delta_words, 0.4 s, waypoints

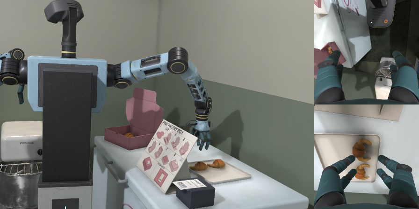R 247 489 1685, 1 100 2, -49 -1 87, 49, tips 19 -33 131, 19 33 131, -19 33 132, -19 -33 131. L -610 303 1744, 38 92 8, -90 39 -20, 112, tips 19 66 131, 19 -66 131, -19 -66 131, -19 66 131. Base. Camera 612, 1 17 99, 100 -6 0

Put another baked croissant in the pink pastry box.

R right 11 down 14 near 28 tipnear 1 cw 5 tipleft 1t500499500i500500500m500500500r500500500 L right 1 tipaway 0t500500500i500501500m500501500r500500500 B500500500
